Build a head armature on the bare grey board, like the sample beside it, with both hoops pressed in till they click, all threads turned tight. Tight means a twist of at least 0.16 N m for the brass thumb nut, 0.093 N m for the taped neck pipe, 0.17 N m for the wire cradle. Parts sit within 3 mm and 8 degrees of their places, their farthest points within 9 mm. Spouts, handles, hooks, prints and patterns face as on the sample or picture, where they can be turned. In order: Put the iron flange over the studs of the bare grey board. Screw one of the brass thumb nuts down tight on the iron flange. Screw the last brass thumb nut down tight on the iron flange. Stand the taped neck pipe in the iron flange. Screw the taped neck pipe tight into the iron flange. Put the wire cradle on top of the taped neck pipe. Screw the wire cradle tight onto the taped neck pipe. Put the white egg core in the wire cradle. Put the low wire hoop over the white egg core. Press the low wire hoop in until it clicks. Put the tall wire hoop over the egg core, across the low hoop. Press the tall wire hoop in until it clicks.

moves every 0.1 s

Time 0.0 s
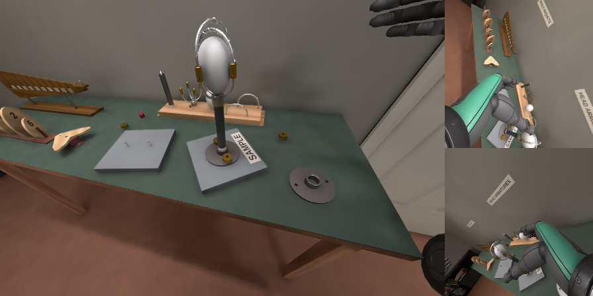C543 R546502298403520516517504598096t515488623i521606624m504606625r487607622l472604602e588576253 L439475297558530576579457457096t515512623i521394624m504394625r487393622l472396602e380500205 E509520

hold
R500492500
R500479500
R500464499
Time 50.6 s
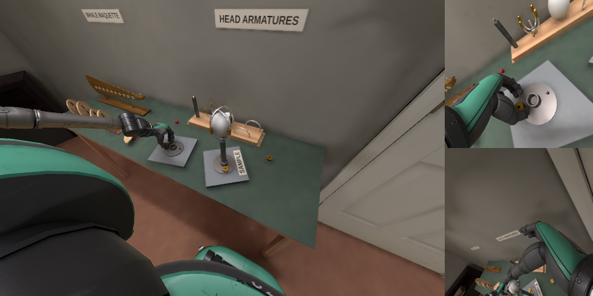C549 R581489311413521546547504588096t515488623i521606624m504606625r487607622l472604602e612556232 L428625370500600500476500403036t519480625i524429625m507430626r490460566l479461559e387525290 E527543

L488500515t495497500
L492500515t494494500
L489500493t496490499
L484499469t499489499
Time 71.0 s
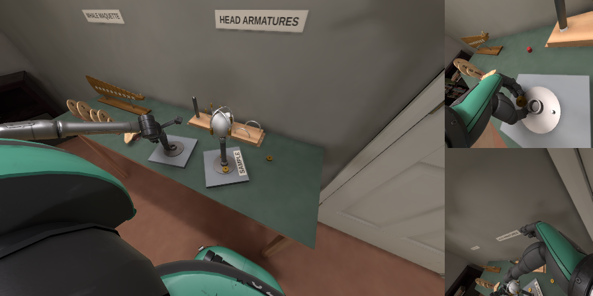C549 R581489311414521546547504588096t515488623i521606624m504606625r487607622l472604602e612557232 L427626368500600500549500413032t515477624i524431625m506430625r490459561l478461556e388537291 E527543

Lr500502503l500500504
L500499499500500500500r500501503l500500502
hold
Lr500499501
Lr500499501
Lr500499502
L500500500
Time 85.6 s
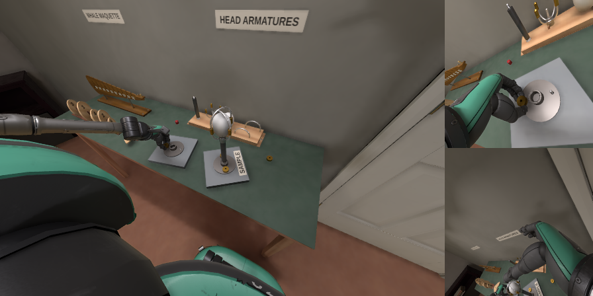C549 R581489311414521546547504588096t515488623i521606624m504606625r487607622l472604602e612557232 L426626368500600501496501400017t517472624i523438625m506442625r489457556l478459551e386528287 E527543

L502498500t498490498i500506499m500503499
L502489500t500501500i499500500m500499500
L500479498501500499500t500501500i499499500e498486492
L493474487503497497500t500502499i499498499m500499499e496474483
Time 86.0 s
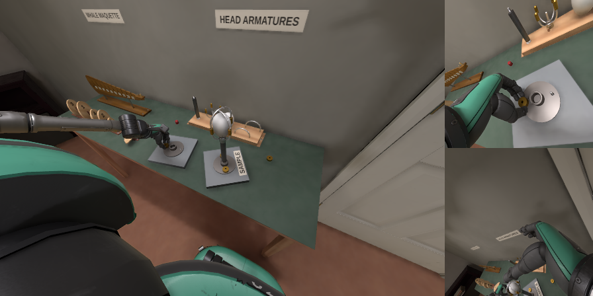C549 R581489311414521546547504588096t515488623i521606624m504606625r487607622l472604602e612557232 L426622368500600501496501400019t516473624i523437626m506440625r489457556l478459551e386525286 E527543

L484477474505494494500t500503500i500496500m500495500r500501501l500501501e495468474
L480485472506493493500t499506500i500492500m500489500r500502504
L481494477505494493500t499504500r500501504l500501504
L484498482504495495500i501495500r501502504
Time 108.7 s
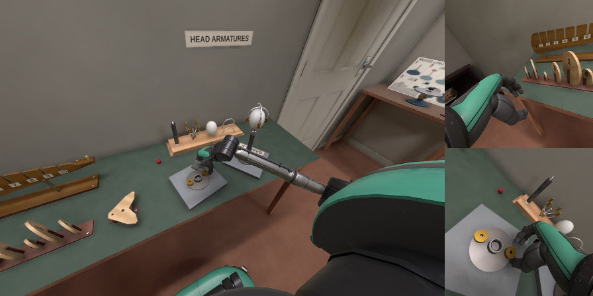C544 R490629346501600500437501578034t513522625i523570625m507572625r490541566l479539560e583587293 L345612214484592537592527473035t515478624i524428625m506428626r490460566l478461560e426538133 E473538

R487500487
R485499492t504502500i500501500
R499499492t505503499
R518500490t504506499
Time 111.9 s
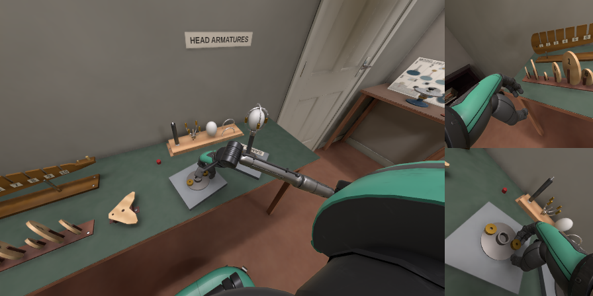C544 R493629342500600500436500577032t515526624i524574626m507572625r490541566l479539560e587586291 L345612214484592537592527473035t515478624i524428625m506428626r490460566l478461560e426538133 E473538

R515501504
R516500498t500497500i499495499
R512500496
R492500509i499495500
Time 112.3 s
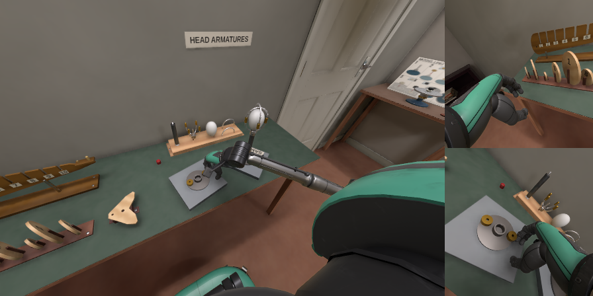C544 R498629341501600500437500577034t515522624i523572625m507572625r490541566l479539560e592582290 L345612214484592537592527473035t515478624i524428625m506428626r490460566l478461560e425538133 E473538

R472500524i500496500
R471499520
R485499503i500501500
R494500489i500502500
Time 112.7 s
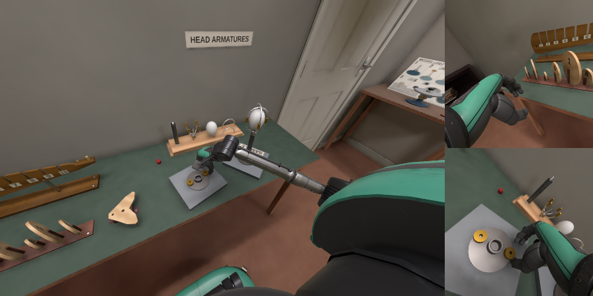C544 R490629347501600500436501577034t513521624i523570625m507572625r490541566l479539560e583586293 L345613214484592537592527473035t515478624i524428625m506428626r490460566l478461560e426538133 E473538

R493500484
R487500487t504501501
R485499491
R499499491t505504500
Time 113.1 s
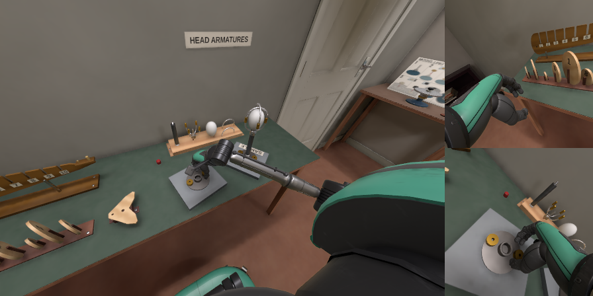C544 R485629342501600500436501577037t515519625i523571625m507572625r490541566l479539560e580589293 L345612214484592537592527473035t515478624i524428625m506428626r490460566l478461560e426538133 E473538

R518500490t504506500
R525500496t501503499
R520500504t499500500
R515500507
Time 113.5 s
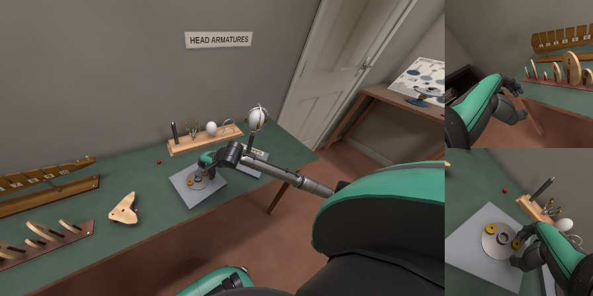C544 R493629342500600500436500577035t516523624i524575626m507572625r490541566l479539560e587586291 L345612214484592537592527473035t515478624i524428625m506428626r490460566l478461560e425538133 E473538

R515501505
R516500498i499495499
R512500496i500494499
R492500510
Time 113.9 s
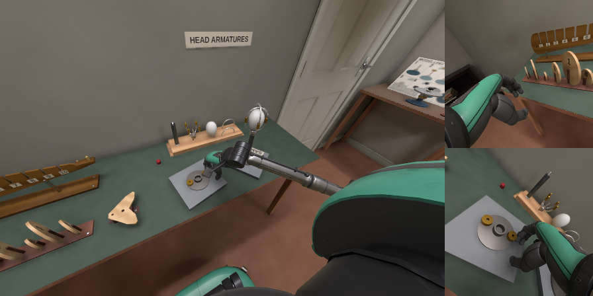C544 R498629341501600500437500577034t516522625i523572625m507572625r490541566l479539560e592583290 L345612214484592537592527473035t515478624i524428625m506428626r490460566l478461560e425538133 E473538

R472500525i500496500
R471499520i500498500
R485499503i500501501
R494499489i500502500
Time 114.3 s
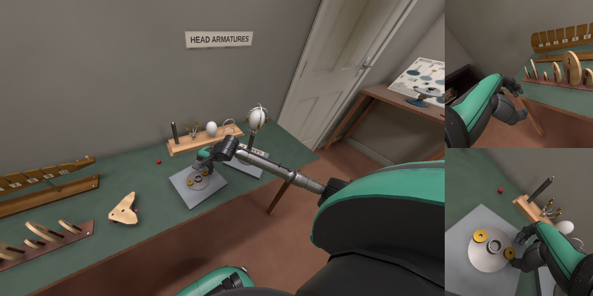C544 R490629347501600500436501577034t514521625i524569625m507572625r490541566l479539560e583587293 L345613214485592537592527473035t515478624i524428625m506428626r490460566l478461560e426538133 E473538

R493499484
R487500486
R485500491t504502500i500501500
R499499491t505504499
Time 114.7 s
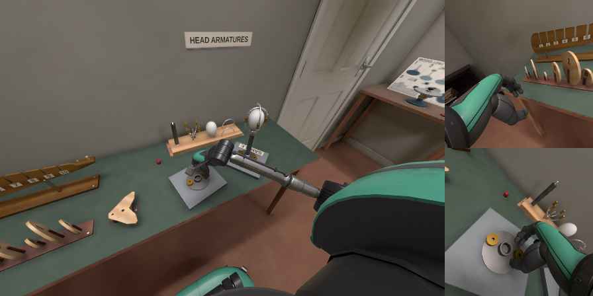C544 R485629342501600500436501577038t514519625i524571625m507572625r490541566l479539560e580589293 L345612214484592537592527473035t515478624i524428625m506428626r490460566l478461560e426538133 E473538

R517499490
R524500496
R520500505t499500500
R516500508e513489502
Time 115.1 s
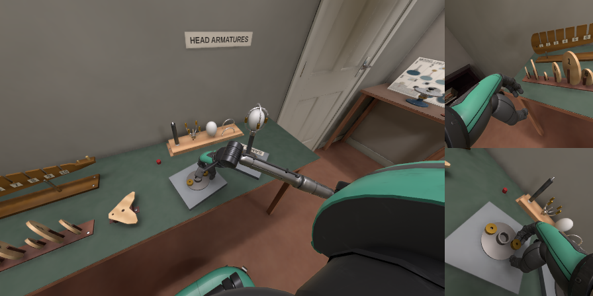C544 R493629342500600500436500577035t516523624i524575626m507572625r490541566l479539560e587586291 L345612214484592537592527473035t515478624i524428625m506428626r490460566l478461560e425538133 E473538

R515500504
R516500498i499495500
R512500496
R492500510i500494499
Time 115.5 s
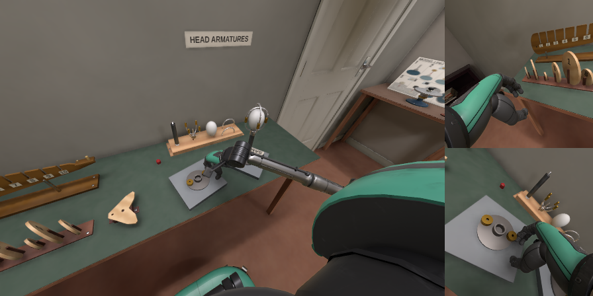C544 R498629341501600500437500577034t515523624i523572626m507572625r490541566l479539560e592582290 L345612214484592537592527473035t515478624i524428625m506428626r490460566l478461560e425538133 E473538

R472500525
R471499520i500499500
R485500503i500502500
R494500489
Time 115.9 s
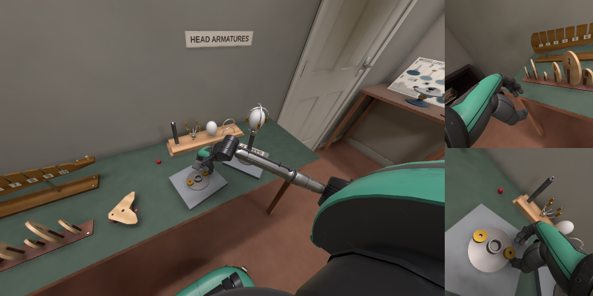C544 R490629347501600500436501577034t513522624i523570625m507572625r490541566l479539560e583586294 L345612214484592537592527473035t515478624i524428625m506428626r490460566l478461560e426538133 E473538

R493499484
R487499486
R485500491t505501501
R499500491t505503500
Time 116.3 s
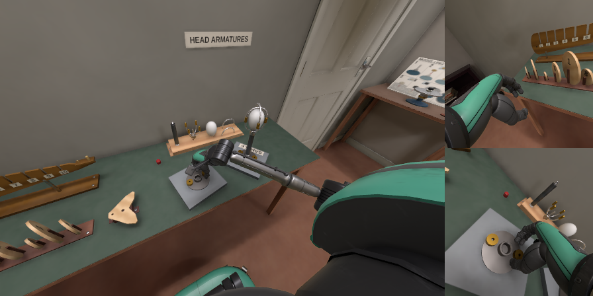C544 R486629343501600500436501577038t513518625i524571625m507572625r490541566l479539560e580588293 L345612214484592537592527473035t515478624i524428625m506428626r490460566l478461560e425538133 E473538

R518500490t504505500
R525500496t501503500
R519500504t499501500
R515500507i500499500
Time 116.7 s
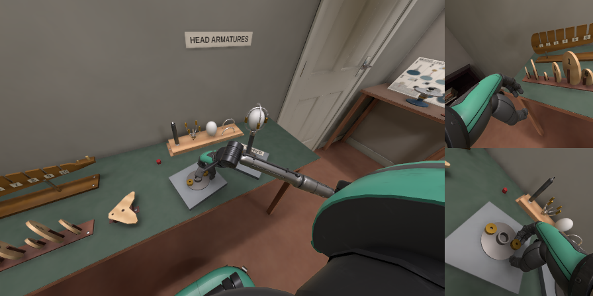C544 R493629342500600500436500577035t516523625i524575625m507572625r490541566l479539560e587586291 L345612214484592537592527473035t515478624i524428625m506428626r490460566l478461560e425538133 E473538

R515500504t499499500
R516500498t499499500i499495500
R512500496i499494500
R492500510i499494500
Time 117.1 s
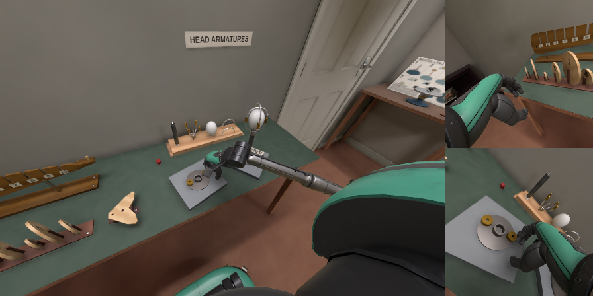C544 R498629341501600500437500577035t515522625i523572626m507572625r490541566l479539560e592582290 L345612214484592537592527473035t515478624i524428625m506428626r490460566l478461560e425538133 E473538

R472500525i500494499
R471499520i500498499
R485499503i501502500
R494500489
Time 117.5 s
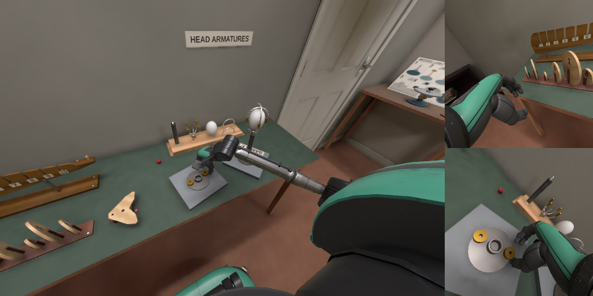C544 R490629347501600500436501577035t513521625i524570625m507572625r490541566l479539560e583586293 L345612214484592537592527473035t515478624i524428625m506428626r490460566l478461560e426538133 E473538

R493499484
R487499487t503502500i500501500
R484499492t505503500
R496500496
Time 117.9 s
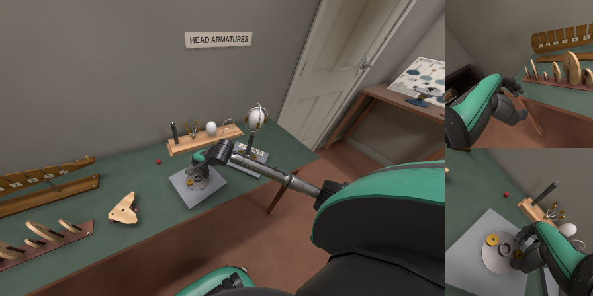C544 R485629342501600500436501577038t515519625i524571625m507572625r490541566l479539560e580589293 L345612214484592537592527473035t515478624i524428625m506428626r490460566l478461560e426538133 E473538

R510500496t504506499
R513500497
Rt500502499
Rt498499500
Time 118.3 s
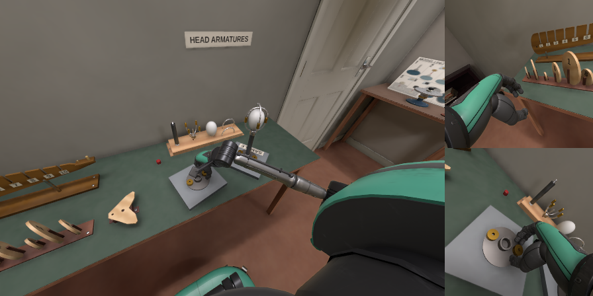C544 R488629341501600500436500577032t517524624i524571625m507572625r490541566l479539560e583588292 L345612214484592537592527473035t515478624i524428625m506428626r490460566l478461560e425538133 E473538

hold
hold
hold
R501499500
hold
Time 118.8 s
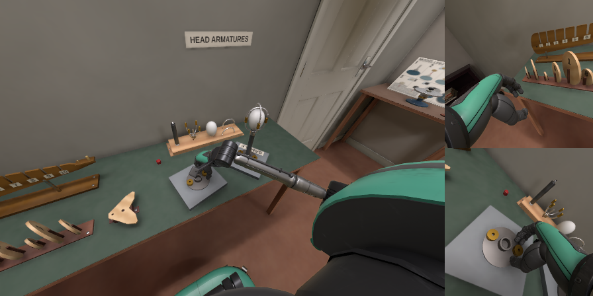C544 R489629341501600500436500577033t515523624i524571625m507572625r490541566l479539560e583588292 L345612214484592537592527473035t515478624i524428625m506428626r490460566l478461560e426538133 E473538

hold
R505500497
R510500495
R513500499
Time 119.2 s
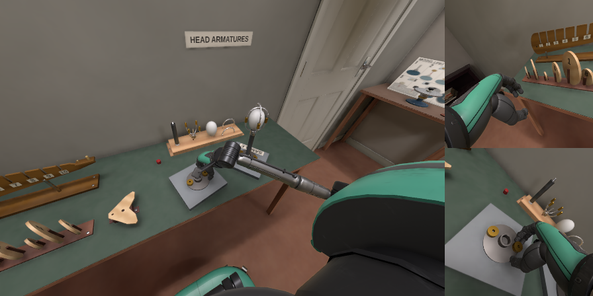C544 R491628340501600500436500577034t515523624i524572626m507572625r490541566l479539560e586587291 L345612214484592537592527473035t515478624i524428625m506428626r490460566l478461560e426538133 E473538

R512500505
R514500507m499499500
R515500504i499496499e513489500
R516500498i499495499
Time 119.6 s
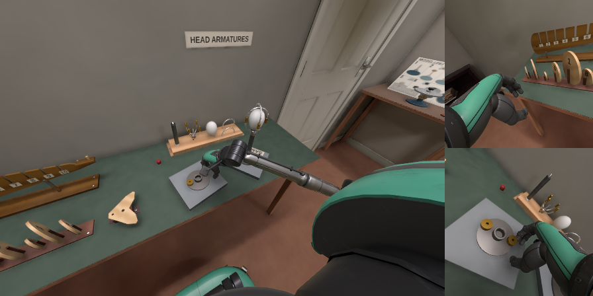C544 R496629342501600500437500577035t515523624i524574625m506571625r490541566l479539560e590584290 L345612214484592537592527473035t515478624i524428625m506428626r490460566l478461560e426538133 E473538

R511501496i499494499
R491501510
R471500525
R471499520i500500501
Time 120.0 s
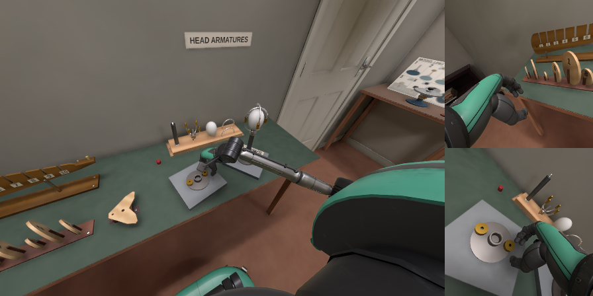C544 R491629348501600500436501577032t515523624i523569625m506571625r490541566l479539560e586585293 L345612214484592537592527473035t515478624i524428625m506428626r490460566l478461560e425538133 E473538

R485499503i500502501
R495499489
R493499485
R487499487
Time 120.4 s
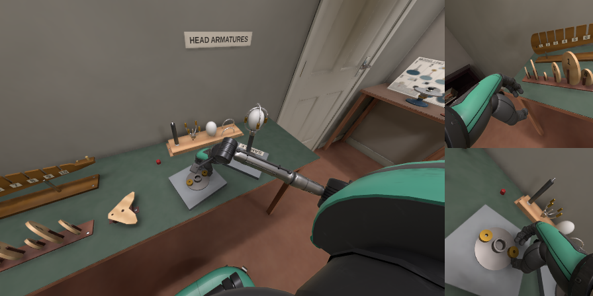C544 R488629344501600500436501577036t511520624i523571626m506571625r490541566l479539560e582587293 L344612214484592537592527473035t515478624i524428625m506428626r490460566l478461560e425538133 E473538

R485499491t505501501
R500499490t506504500
R518500490t505506500
R525500496t501504500
